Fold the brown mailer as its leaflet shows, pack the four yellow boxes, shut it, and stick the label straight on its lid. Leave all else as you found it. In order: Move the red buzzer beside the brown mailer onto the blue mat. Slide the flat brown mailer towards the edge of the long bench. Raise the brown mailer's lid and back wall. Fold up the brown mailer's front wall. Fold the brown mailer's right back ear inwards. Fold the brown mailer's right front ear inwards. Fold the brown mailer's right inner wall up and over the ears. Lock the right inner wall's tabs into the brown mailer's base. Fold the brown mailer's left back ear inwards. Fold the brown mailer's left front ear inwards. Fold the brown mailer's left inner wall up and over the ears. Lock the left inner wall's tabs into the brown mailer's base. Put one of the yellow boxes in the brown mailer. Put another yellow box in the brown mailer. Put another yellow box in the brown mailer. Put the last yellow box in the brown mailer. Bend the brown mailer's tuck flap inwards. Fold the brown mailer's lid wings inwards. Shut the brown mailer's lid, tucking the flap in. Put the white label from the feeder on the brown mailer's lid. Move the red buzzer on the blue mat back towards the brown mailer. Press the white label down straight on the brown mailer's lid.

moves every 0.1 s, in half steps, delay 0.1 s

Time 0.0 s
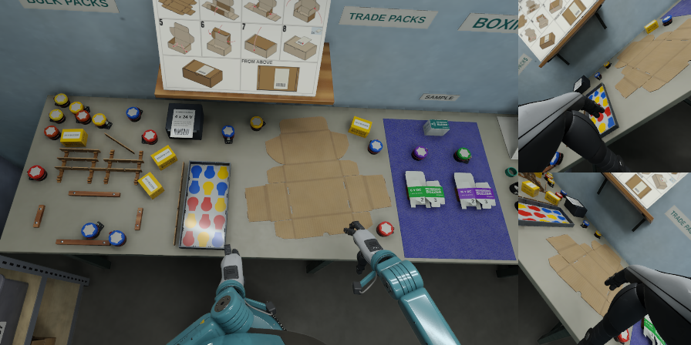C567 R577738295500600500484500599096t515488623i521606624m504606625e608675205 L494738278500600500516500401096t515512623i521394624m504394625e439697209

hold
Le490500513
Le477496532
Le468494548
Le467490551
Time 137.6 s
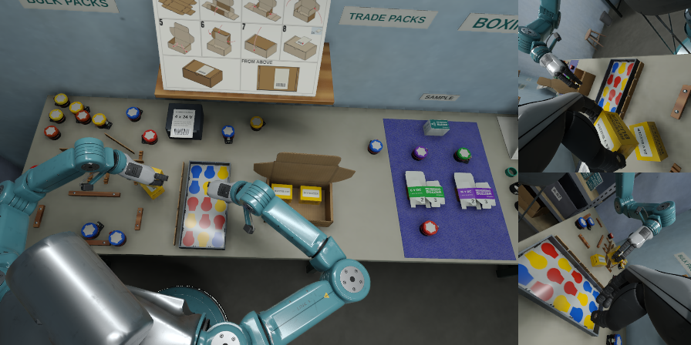C567 R484743338505594534403496525013t516530625i521556626m504559625e558703270 L425744350496593536404486525066t514495624i521414625m504414625e344724320

Rt500506500m500495500
Rt499506500m500495500
R496500500t499497500i500512501m500507500 L494500500
R488502502500502500500t500489500i500516500m500514500 L482498501
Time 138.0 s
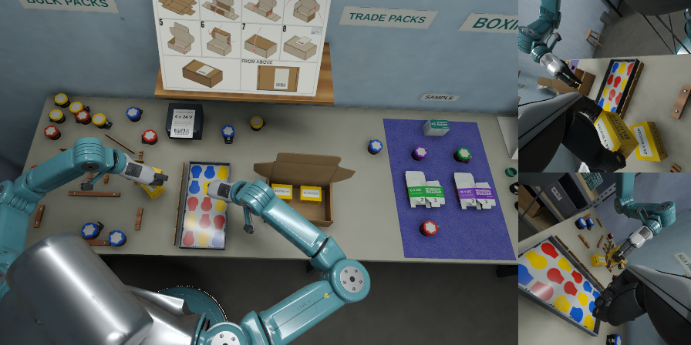C567 R484743338505594534403496526000t515537625i521551626m504553626e558703270 L425744350496593536404486525066t514495624i521414625m504414625e344724320

R476502506500506500500t500484500i500520500m500519500 L462498504
R460504508500510500500t500482500i500519499m500519500 L439500506
R442504511500514500500t500482499i500519499m500518499 L419500509
R429506515500518500500t500481499i500518499m500518499 L408500510
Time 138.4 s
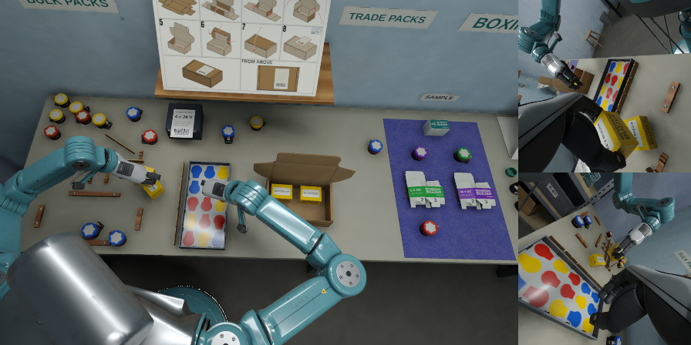C567 R479744339507594534405496529035t515522625i521572626m504572626e555703273 L418744351496593536404486525066t514495624i521414625m504414625e338723317

R422508516500518500500t500481500i500518500m500517500 L403500511
R422508516500520500500t500486500i500513500m500513500 L401500510
R422506516500520500500t500492500 L401500510t501489500
R422506516500520500500e429510558 L401500510
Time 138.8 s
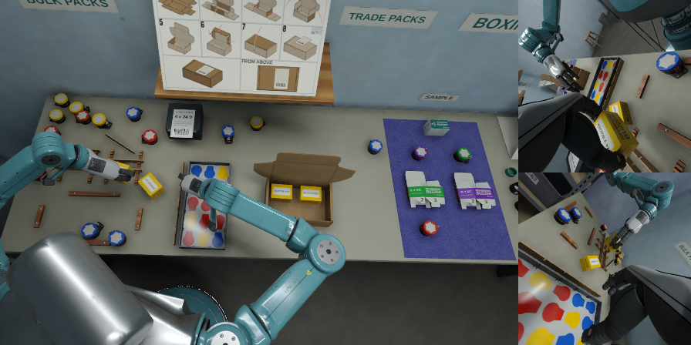C567 R464745342511594532409496542079t515500625i521595626m504594625e545707286 L398744353496593536404487525066t514495624i521414625m504414625e322719307

R420506517502520501500e425508554 L406500510
R420506517502520501500 L413500508
R422508516500518500500 L428500508501500503500
R511496494500496500500 L499498497500500500500
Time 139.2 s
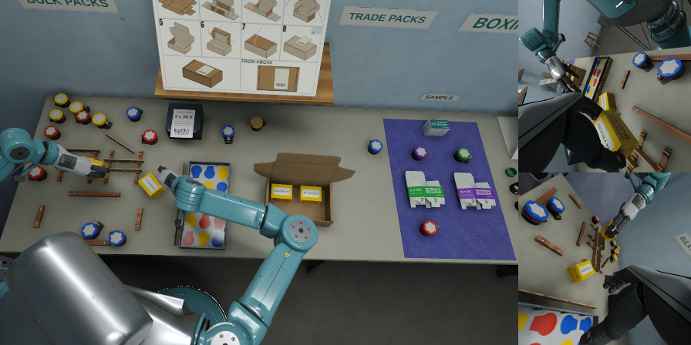C567 R447747346516594530416496555085t515496624i521597626m504597625e529709298 L380744355497593536404487525066t515495624i521414625m504414625e312712298

hold
R530496495
L496500500
hold
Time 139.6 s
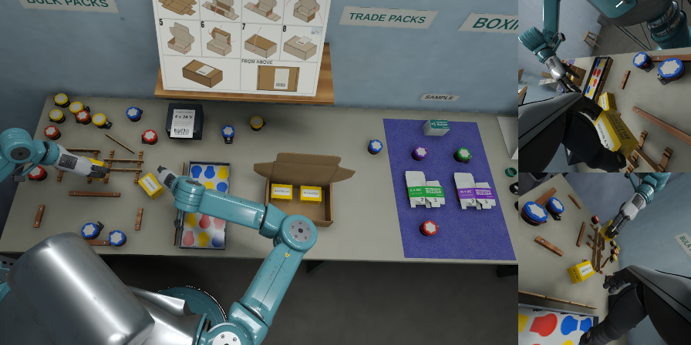C567 R449746345515594531416496553085t515497624i521597625m504597625e531709297 L380744355496593536404486525066t515495624i521414625m504414625e312712298

R500500500
R488500502500502500500 L501498507
R472502506500506500500 L504498517
R444506512500514500500 L508496533
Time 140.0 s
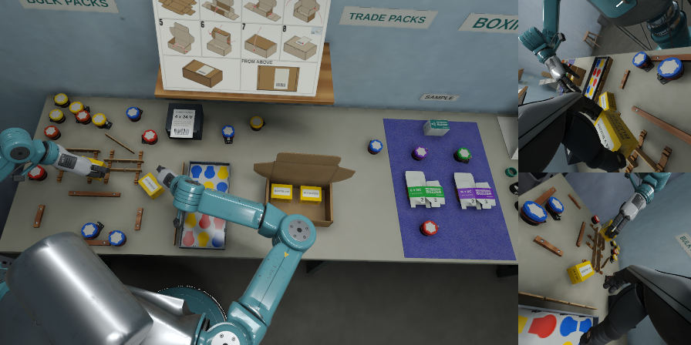C567 R448747346515594530416496554085t515497624i521597625m504597625e530710297 L380744355496593536404487525066t515495624i521414625m504414625e313713298

R420508517500520500500 L513494548
R403510522501522498500e392502539 L518492563
R401512521501522498500e388500533 L521492571
R418522517502518501500e406508519 L521490566
